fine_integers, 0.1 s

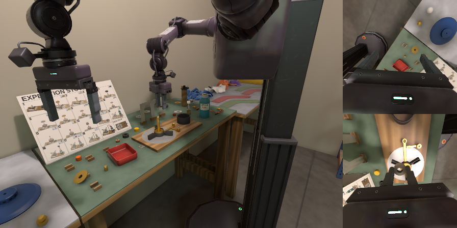R 383 -107 152, 0 -1 -100, -87 50 0, 29. L 468 368 281, 0 0 -100, 100 1 0, 110. Base. Camera 150 704 434, 20 -91 -36, -98 -21 -4
38330,-10669,15170,15687,-27163,55,2946,46810,36759,28102,-22122,-22282,18,11000,0,0,0

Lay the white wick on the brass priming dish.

38709,-6183,14941,15714,-27190,-1,41,46770,36781,28031,-22115,-22281,33,11000,2,-4,2
